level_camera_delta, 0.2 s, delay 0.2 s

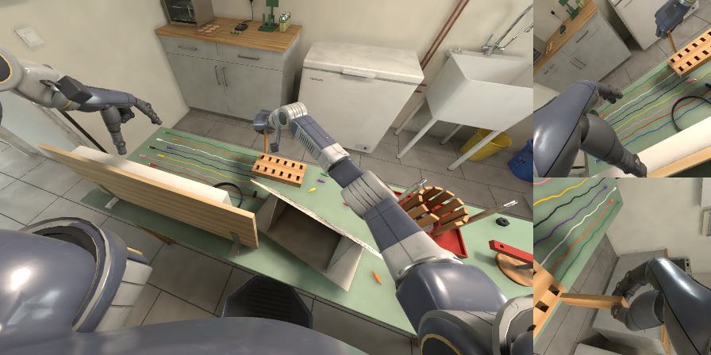R -1 497 598, 16 83 54, -94 -4 35, 6, tips 15 37 124, 24 58 125, 7 58 125, -10 41 58, -22 41 52. L -317 298 349, 0 100 0, -33 0 -95, 96, tips 15 12 123, 23 -106 124, 6 -106 125, -10 -40 66, -21 -39 60. Base. Camera 1470, 0 81 58, 100 0 0

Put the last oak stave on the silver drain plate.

R578442448499524500494t503524490i498488495m498488494r500500499l500500500 L500500500500500500500t500500500i500500500m500500500l500500500 B500500500
